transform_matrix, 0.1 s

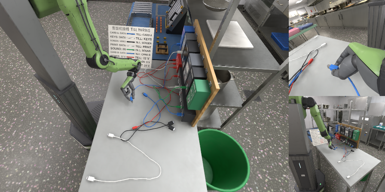R 105 -426 870, -33 -69 -64, -87 48 -7, 2, tips 17 35 124, 16 60 126, 7 44 63, -10 42 56. Base. Camera -312 -809 1628, 50 34 -79, 58 -81 2
matrix: -0.355 -0.874 -0.332 0.105 -0.538 0.482 -0.692 -0.426 0.764 -0.067 -0.641 0.870; gripper: 0.002; thumb: 0.017 0.035 0.124; index: 0.016 0.060 0.126; middle: 0.007 0.044 0.063; ring: -0.010 0.042 0.056
base: 0.000 0.000 0.000

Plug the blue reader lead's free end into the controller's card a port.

matrix: -0.369 -0.880 -0.300 0.105 -0.539 0.466 -0.702 -0.427 0.757 -0.097 -0.646 0.874; gripper: 0.000; thumb: 0.019 0.049 0.120; index: 0.018 0.046 0.121; middle: 0.006 0.045 0.063; ring: -0.010 0.043 0.056
